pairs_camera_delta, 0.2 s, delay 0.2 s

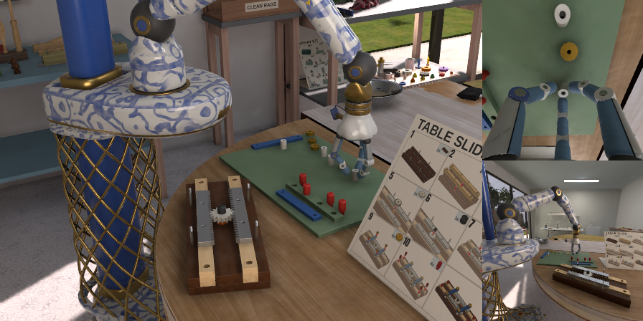R 273 22 1407, 4 90 43, 100 -1 -8, 24, tips 0 -20 147, 17 10 146, -17 10 147. Base. Camera 1426, -4 -90 -42

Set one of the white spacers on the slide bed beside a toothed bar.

position x=+0 y=+1 z=+0 grip=-9 thumb thumb_x=+0 thumb_y=+5 thumb_z=+0 index index_x=-4 index_y=-2 index_z=+0 middle middle_x=+4 middle_y=-3 middle_z=+0
